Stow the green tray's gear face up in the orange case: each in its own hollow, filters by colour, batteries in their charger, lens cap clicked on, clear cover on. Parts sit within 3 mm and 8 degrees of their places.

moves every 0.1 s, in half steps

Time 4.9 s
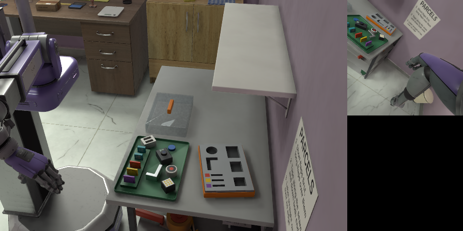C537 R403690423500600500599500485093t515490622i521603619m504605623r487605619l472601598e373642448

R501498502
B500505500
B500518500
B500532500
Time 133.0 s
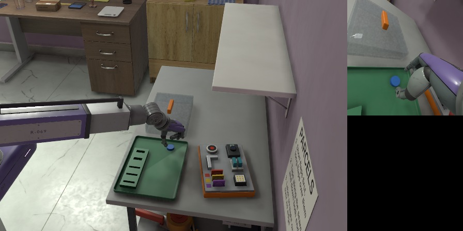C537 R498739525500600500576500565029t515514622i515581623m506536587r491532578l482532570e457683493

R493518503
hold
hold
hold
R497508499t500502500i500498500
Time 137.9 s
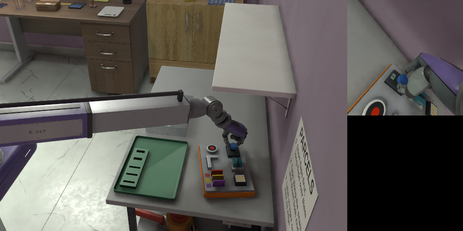C537 R561731511500600500599500511009t515525622i516565623m507533570r492529564l483531556e510677496

R501504502
R501508502
R499510498
R497510499
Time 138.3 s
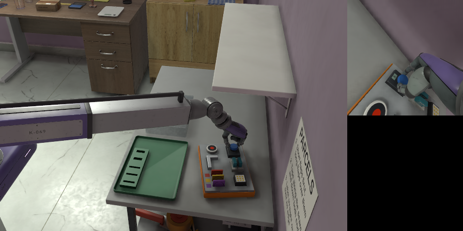C537 R561733512500600500599500511009t515525622i516565623m507533570r492529564l483531556e510679496

R497510499
R497510499
R497510499
hold
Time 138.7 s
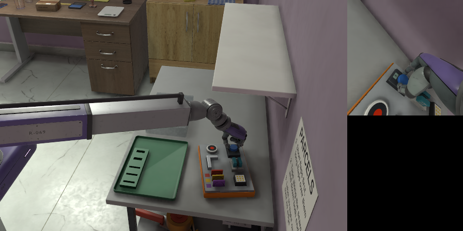C537 R561735512500600500599500511009t515525622i516565623m507533570r492529564l483531556e510681496

hold
hold
R498500496t501509498i501490498r500500499
R498498496t500499500i500499500r500500501
R499498498i500501500r499500500
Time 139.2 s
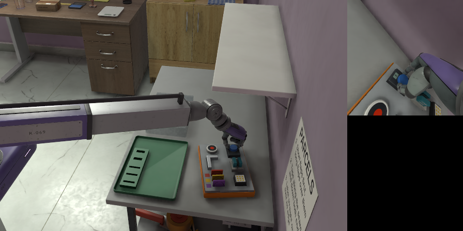C537 R561735512500600500599500511011t515523622i515566623m507533570r493529565l483531556e510681496

Rr500500499
Rt500500499i500501500r500500499
Rt500499500
Rt500496500i500506500m500500501r499500500l500500501
R497494499502500499500t500495500i500507500m500502505r499500503l500500502
R490476507504502500500t500497500i500507500m500502510r499501509l499500508
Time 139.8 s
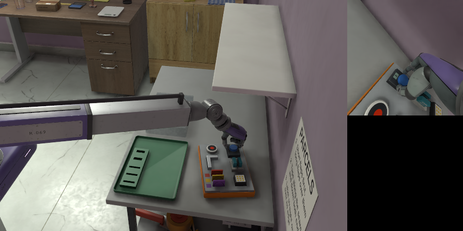C537 R561735512500600500599500511017t515520621i515571623m507533572r492529565l483531557e510681496

R479458516507502501500t500500501m500501506l500499509
R457456541512506501500m499502510r500501506l500501509
R437466561516508502500r500501503
R422480576518510501500t500501500m499502507r500501503l500502504
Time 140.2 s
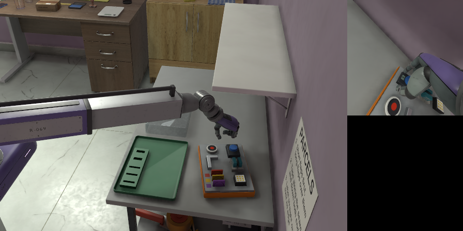C537 R552728521499600509600500507020t515519622i515575623m506535584r492530575l482531567e503675500

R416484583520512500500m500501503r500501503l500501504
R413486584521512502500m500501502l500501502
R413486586521512502500l500501502
R414488584522510499500
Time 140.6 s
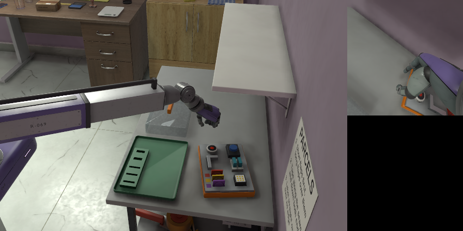C537 R535725539500598522600500499020t515520622i515575623m506536586r492531578l482532570e487674511

R415488585522510499500
R413486584522510499500l500500501
R413486586522512499500
R414486584522512499500
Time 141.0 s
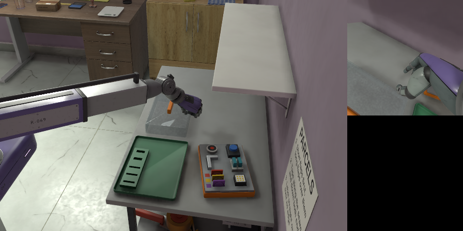C537 R521723554503594534600499492020t515520622i515575623m506537586r492531578l482532570e470674521

R414488584522512499500
R414486584521510497500
R417490580519510498500
R427496572514508498500
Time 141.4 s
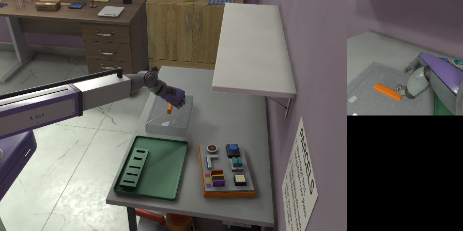C537 R504721571508589546599500484020t515520622i515575623m506537586r492531578l482532570e454675532

R443504558510504498500
R463516536
R481524517
R495518504
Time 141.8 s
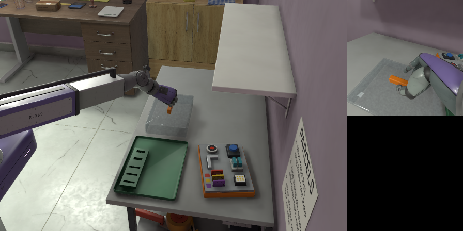C537 R496725580509587549598499482020t515520622i515575623m506537586r492531578l482532570e446678539

hold
R499498498
hold
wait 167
R499514498t500502500i500492500
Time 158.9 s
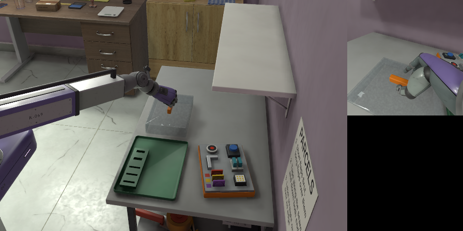C537 R496725580509587549598500482020t515520622i515575623m506537586r492531578l482532570e446679539

R501530497t500505500i500489499
R501536497t500505500i500490499
R499528498t500505500i500494499
R499514498t500505500
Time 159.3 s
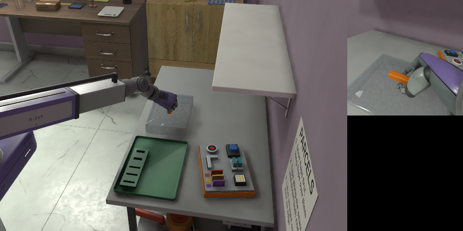C537 R496731580509586549598500482010t515525622i515564622m506537586r492531578l482532570e447684539

Rt500505500i500503501
Rt500505500i500504501
Rt500505500
Rt500505500
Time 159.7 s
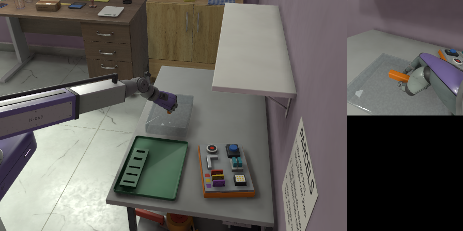C537 R496732580509587549598500482006t515531622i515568623m506537586r492531578l482532570e447685539

Rt500505500
Rt500505500
Rt500504500
Rt500502499i500496500
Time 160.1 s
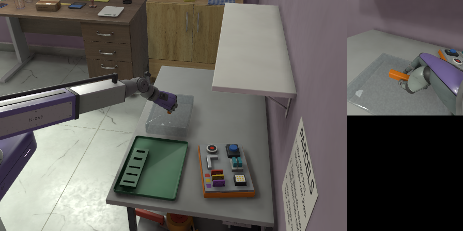C537 R496732580509587549598500482002t515536623i515568623m506537586r492531578l482532570e447685539

Rt501510495i502486497m500499498r500499497l501500498
Rt502520491i503476494m500498496r500499496l501499496
Rt504527486i505470490m500498496r500499496l502499496
Ri505472490m500498496r500499496l502499496
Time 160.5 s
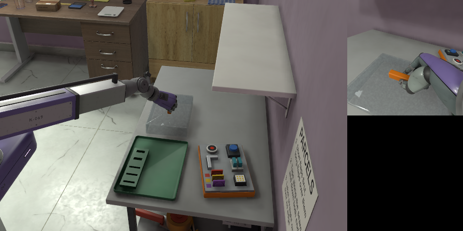C537 R496732580509587549598500482000t515537621i516563622m506535583r492530575l482531567e447685539

Rt504529485i505471489m501498496r500499496l502500496
Rm501499496r500499496l501499496
Rm500499496r500499496l501499496
Rm500499496r500499496l500499496
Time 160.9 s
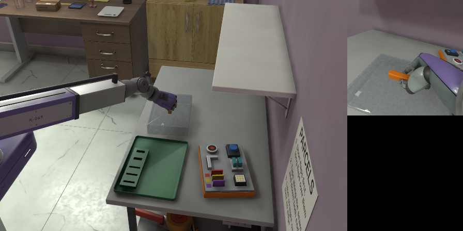C537 R496732580509587549598500482000t515537621i517563623m507533579r492529571l484530562e447685539

R499484494t504528486m500499496r500499496
R502462486500498500500m500499496r500499496l500500498
R510446463m500499496r500500496l500501498
R521448434500496500500
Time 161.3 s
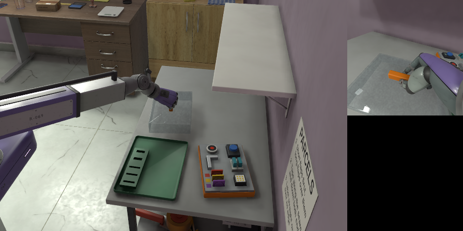C537 R498725575509587549599500483000t515537621i517563623m507532573r492528566l483530558e447680536

R532458405500494500500m500500497r500500497
R539470391500494500500
R544476387500494500500t506528485m500501498r500500497
R548478387500494500500
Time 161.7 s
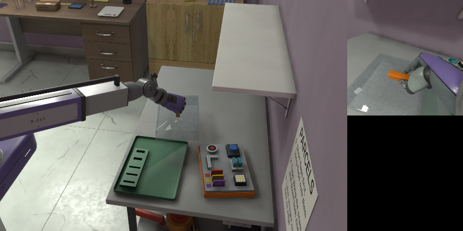C537 R504720557507587550599500487000t515537621i517563623m507532571r492528565l483531557e453674518

R551480388500494500500
R554480389500494500500
R555480391500494500500
R560478393
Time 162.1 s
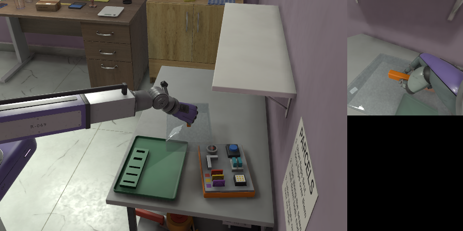C537 R516716533504586550600500492000t516537621i517563623m507533570r492528564l483531557e463671498

R562478394499496498500
R566480397499494498500
R567480398500494500500
R570480401500494500500
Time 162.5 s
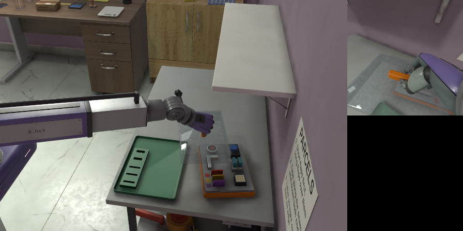C537 R530713513502586550600500496000t516537621i517563623m507533570r492528564l483531557e475669481

R572478405
R574480406499496498500
R568484416499496498500
R560494428500496500500
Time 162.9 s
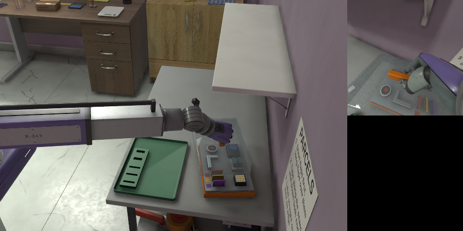C537 R544710496501587550600500499000t516537621i517563623m507533570r492528564l483531557e489666465

R543504448500498500500
R526518469
R508520488
hold
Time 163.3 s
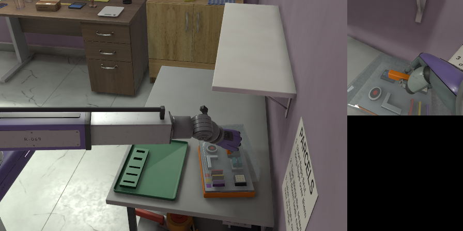C537 R549713491500587550600500500000t516537621i517563623m507533570r492528564l483531557e496669459

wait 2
R499496498
hold
Rt506528486m500500499l501500500
hold
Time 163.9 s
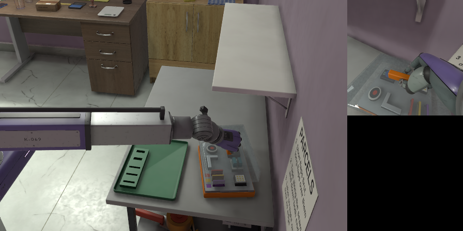C537 R549713491500587550600500499000t516537621i517563623m507533570r492528564l483531557e496669459

hold
R497514497
R497532497500504500500
R498546496501506502500
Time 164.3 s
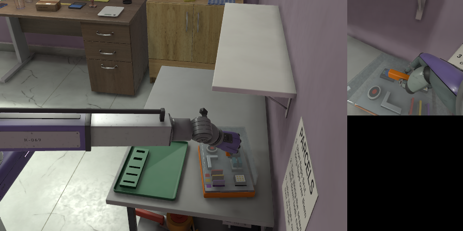C537 R549716491501587550600500499000t517537621i517563623m507533570r493528564l483531556e496672459

R497548499499506503500
R497540499
R497526499498504501500
R497512497
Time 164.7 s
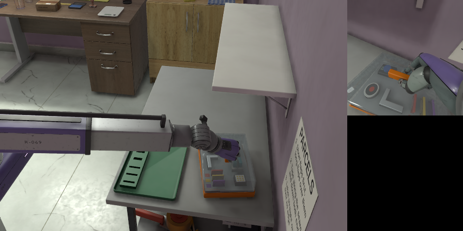C537 R549724491502587550600501495000t518537621i517563623m507533570r493528564l483531556e495678460

R497512499
hold
hold
R497494499t503527487r499501499
R497476499
